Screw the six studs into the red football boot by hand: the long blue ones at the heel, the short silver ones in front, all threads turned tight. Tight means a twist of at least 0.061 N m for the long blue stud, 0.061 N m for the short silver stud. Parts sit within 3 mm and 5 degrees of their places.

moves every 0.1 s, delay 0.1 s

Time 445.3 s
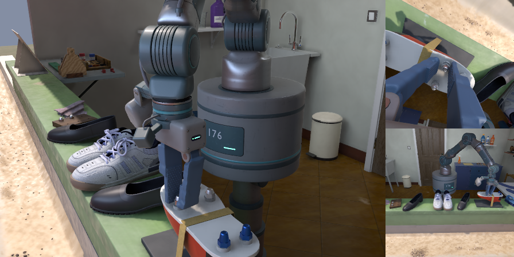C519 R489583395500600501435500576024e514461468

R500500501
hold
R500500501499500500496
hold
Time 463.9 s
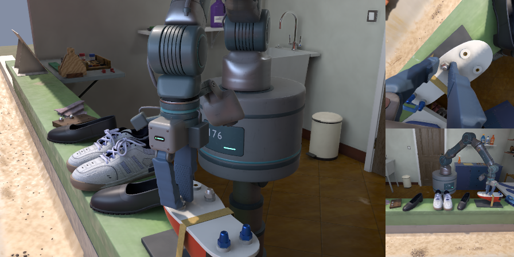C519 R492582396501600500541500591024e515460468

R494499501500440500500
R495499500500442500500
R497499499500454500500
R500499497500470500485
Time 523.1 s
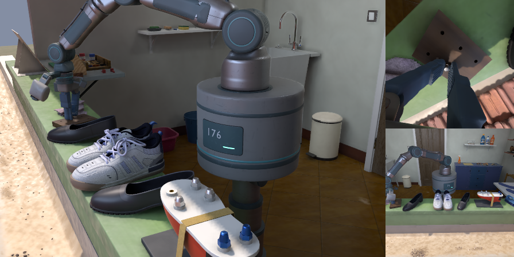C519 R375610607500600500462500407012e448492579

R501483500
R503476498500499501500
R509471487500493501500
R517469473500486500500
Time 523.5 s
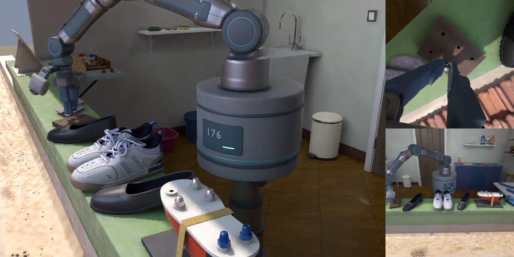C519 R376603606500600500464500407012e450488578

R526471458500480499500
R531475449500475500500
R534479445500470500500
R535482444499466499500
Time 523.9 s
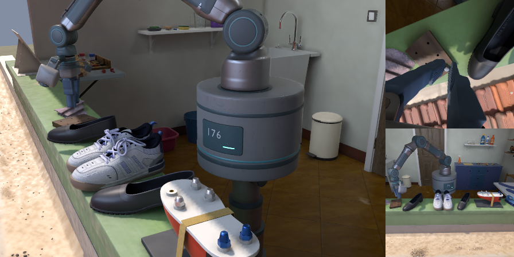C519 R386593588499600500495500400012e456470569

R536485444499464499500
R536486444499464499500
R536487444499464499500
R535488444499463499500
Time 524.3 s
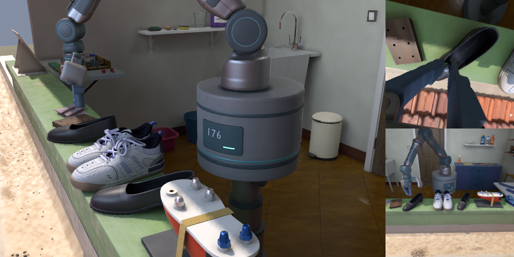C519 R400587564500600500545501411012e465455556

R535489444499463499500
R535489444499464499500
R535490445499464499500
R535491445499463499500
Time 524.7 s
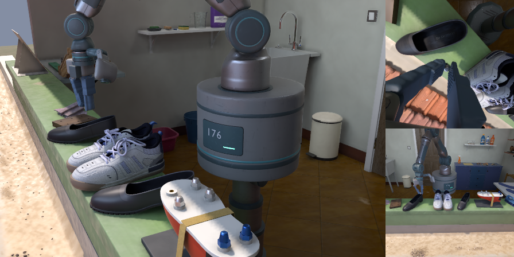C519 R416582538500600501588500452012e476443540

R534491444499463500500
R534491444499464500500
R534492444499464499500
R533492445499464499500
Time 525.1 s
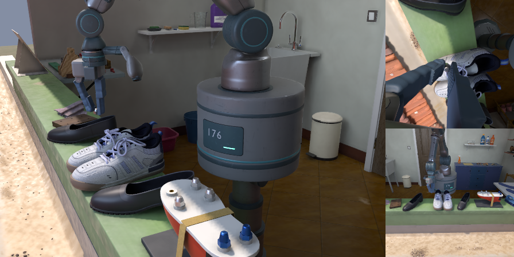C519 R429579517499600501600501497012e483439531

R532493444499463499500
R533493444499463499500
R533493444499463499500
R532493444499464499500
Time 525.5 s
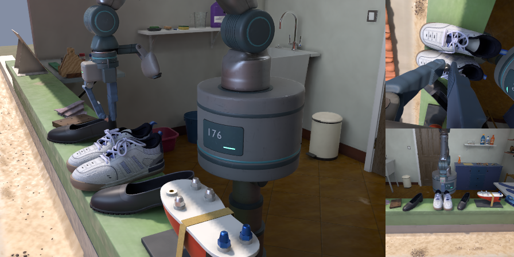C519 R442577493500600501588500548012e491436521

R531494443499464500500
R531494442499464500500
R531494442499463499500
R531495442499463499500
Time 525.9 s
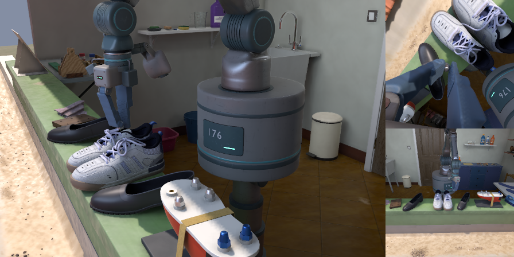C519 R455574470499600501551500586012e499436510

R530496442499463499500
R531496441499464499500
R531496441499464499500
R531496441499464499500
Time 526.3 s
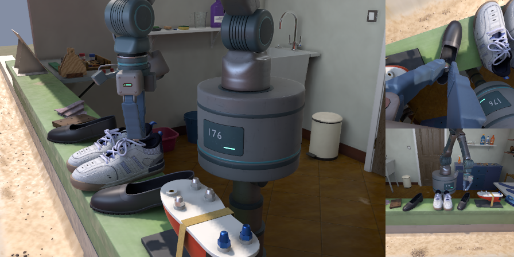C519 R469573442500600501494499600012e507440496

R530497440499467499500
R530498441499471500500
R527499449498475500500
R522499458498478499500
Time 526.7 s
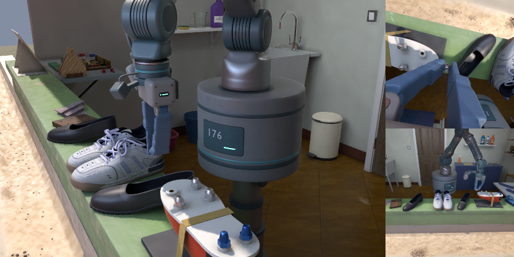C519 R481572418500600501452499588012e512446484

R516499469499485499500
R511501478499491500500
R507501487499494500500
R504500493499496500500
